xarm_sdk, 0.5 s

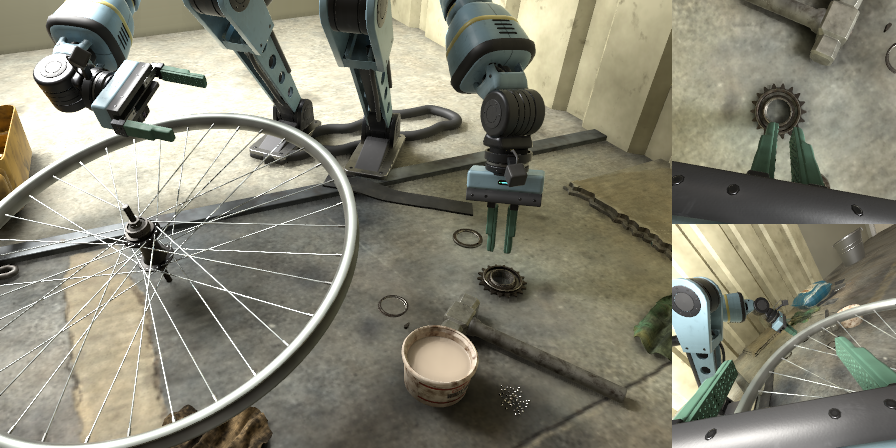R 378 -93 257, -11 99 -7, 94 8 -32, 110. L 287 409 64, 30 12 -95, 2 -99 -12, 15. Camera 1023 417 619, -74 -29 -60, -37 93 0
right.set_servo_cartesian([377.7, -92.7, 256.8, -102.3, -70.9, 17.9])
right.set_gripper_position(850)
left.set_servo_cartesian([286.6, 409.3, 64.2, -172.7, -17.5, -1.3])
left.set_gripper_position(116)

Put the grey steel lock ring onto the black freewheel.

right.set_servo_cartesian([377.7, -92.8, 256.8, -102.4, -70.9, 17.9])
left.set_servo_cartesian([257.9, 385.8, 61.7, -175.1, -19.7, 3.6])
left.set_gripper_position(463)
